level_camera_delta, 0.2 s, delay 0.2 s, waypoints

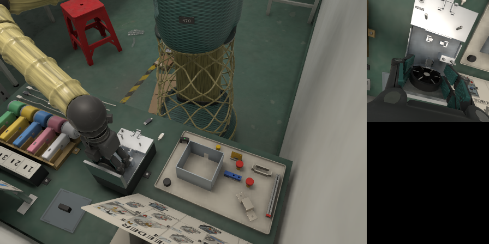R -241 702 390, 0 100 0, 91 0 -41, 71. Base. Camera 815, -3 79 61, 100 4 0

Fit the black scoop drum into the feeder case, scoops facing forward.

R500505500500499499491 B500500500
